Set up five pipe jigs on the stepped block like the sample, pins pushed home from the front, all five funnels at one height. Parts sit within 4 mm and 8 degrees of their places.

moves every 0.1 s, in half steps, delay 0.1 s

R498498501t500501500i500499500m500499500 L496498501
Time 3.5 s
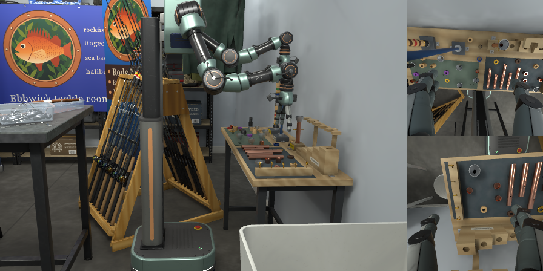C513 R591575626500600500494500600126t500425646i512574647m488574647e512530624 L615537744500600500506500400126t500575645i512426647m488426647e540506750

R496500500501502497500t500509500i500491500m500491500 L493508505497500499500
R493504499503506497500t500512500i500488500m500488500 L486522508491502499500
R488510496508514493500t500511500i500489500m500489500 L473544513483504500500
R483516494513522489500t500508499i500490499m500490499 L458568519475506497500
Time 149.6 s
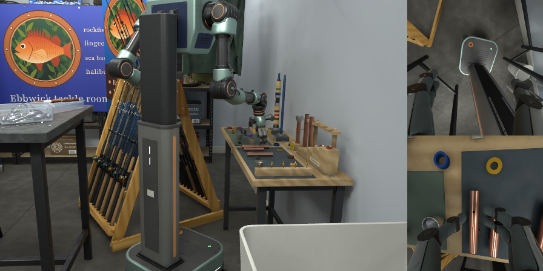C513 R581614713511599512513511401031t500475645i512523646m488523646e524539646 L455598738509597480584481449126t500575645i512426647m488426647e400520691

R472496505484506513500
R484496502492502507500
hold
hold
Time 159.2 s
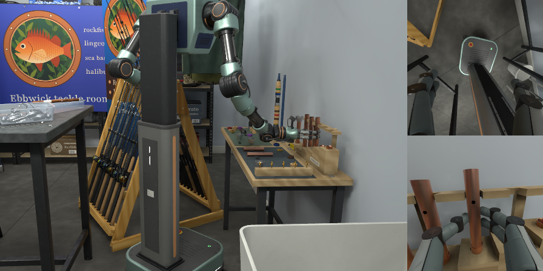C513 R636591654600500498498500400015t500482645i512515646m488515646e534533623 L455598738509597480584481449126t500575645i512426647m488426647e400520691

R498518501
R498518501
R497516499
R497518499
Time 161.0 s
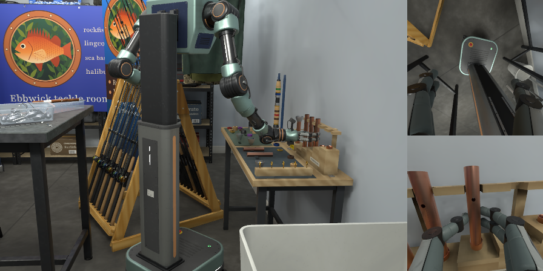C513 R636593654600500498498500400015t500483645i512515646m488515646e534534626 L455598738509597480584481449126t500575645i512426647m488426647e400520691

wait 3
R496500500
R496502500
R498504501
R498504501
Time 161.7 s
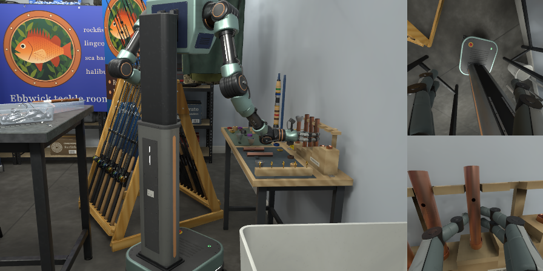C513 R636594654600500498498500400015t500482645i512515646m488515646e534534626 L455598738509597480584481449126t500575645i512426647m488426647e400520691

R498504501
hold
hold
Rt500521491i500482493m500482492
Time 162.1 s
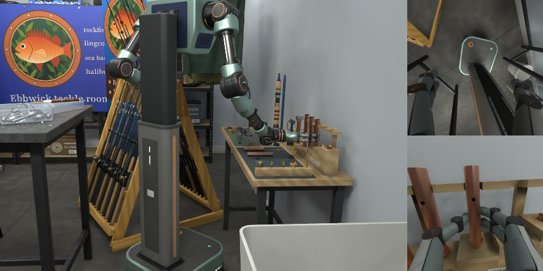C513 R636594654600500498498500400015t500483645i512515646m488515646e535534627 L455598738509597480584481449126t500575645i512426647m488426647e400520691

Rt500508498i500494498m500494498
Rt500499500i500501500m500501500
Rt500498500i500502500m500502500
Rt500497500i500503500m500503500
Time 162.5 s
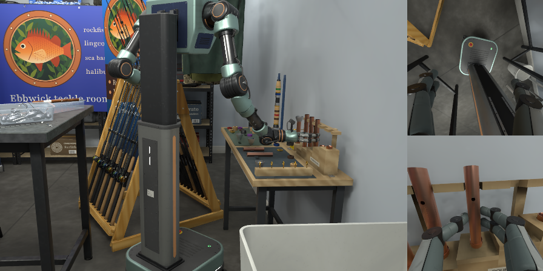C513 R636595654600500498498500400019t500481646i512516646m488516647e535534627 L455598738509597480584481449126t500575645i512426647m488426647e400520691

Rt500497500i500504500m500504500
Rt500495500i500506500m500506500
Rt500497500
hold
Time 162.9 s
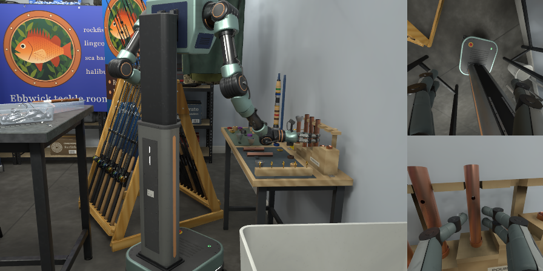C513 R636595654600500498498500400029t500476646i512522646m488522647e535534627 L455598738509597480584481449126t500575645i512426647m488426647e400520691

hold
Ri500501500
R500496500
R498496501
R492496501
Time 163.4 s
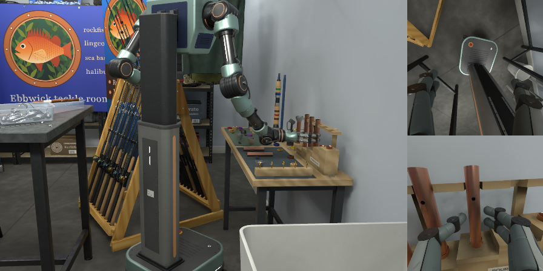C513 R636594654600500498498500400031t500476646i512523646m488523647e535534626 L455598738509597480584481449126t500575645i512426647m488426647e400520691

R483496500
R466494496
R449492497501498502500
R446496500502494506500
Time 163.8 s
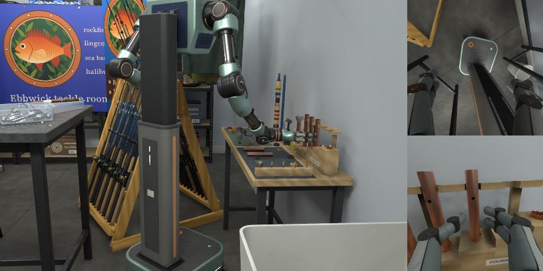C513 R629594653600501498498500400031t500476646i512523646m488523647e529533623 L455598738509597480584481449126t500575645i512426647m488426647e400520691

R451504502504488509500
R464518506507480517500
R476528510509476522500
R480532510510474524500
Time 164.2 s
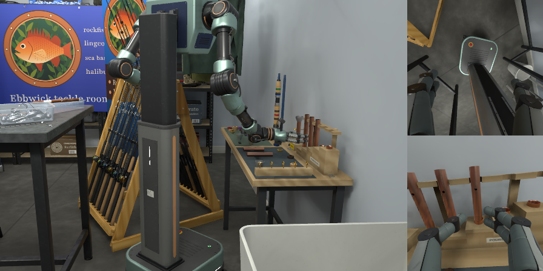C513 R621597654599511509509504400031t500476646i512523646m488523647e524530617 L455598738509597480584481449126t500575645i512426647m488426647e400520691

R478534511508474525500
R478530511508474525500
R478526511508474527500
R478524511507476527500
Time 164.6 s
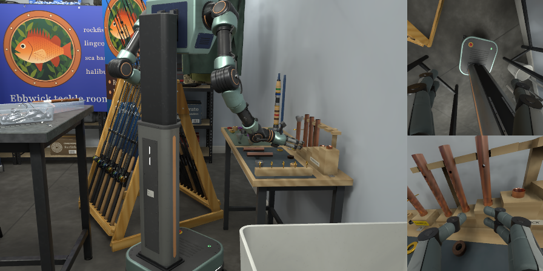C513 R616604657591528530527514405031t500476646i512523646m488523647e524526610 L455598738509597480584481449126t500575645i512426647m488426647e400520691

R480522514505476528500
R478522515504476531500
R479520517504478531500
R478518520503480533500
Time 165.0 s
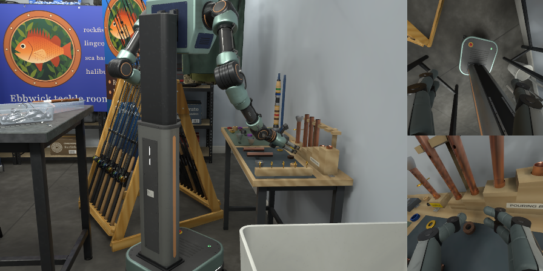C513 R611610661574547548540527412031t500476646i512523646m488523647e528521603 L455598738509597480584481449126t500575645i512426647m488426647e400520691

R478514520500484532500
R476512520495486532500
R474510521493488531500
R474508521493492531500
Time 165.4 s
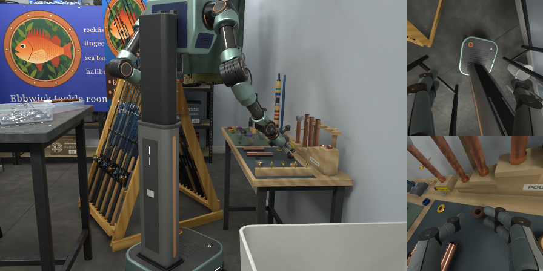C513 R605614666555564553541535416031t500476646i512523646m488523647e533518600 L455598738509597480584481449126t500575645i512426647m488426647e400520691

R468506523489494532500
R465502527483498533500
R462498524478502532500
R459496523478506530500
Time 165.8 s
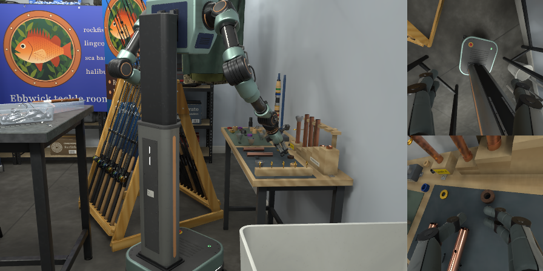C513 R598616670539579547535535413031t500476646i512523646m488523647e535517599 L455598738509597480584481449126t500575645i512426647m488426647e400520691

R456496520476508527500
R454494518474510526500
R454494514474512526500
R453494512473512524500
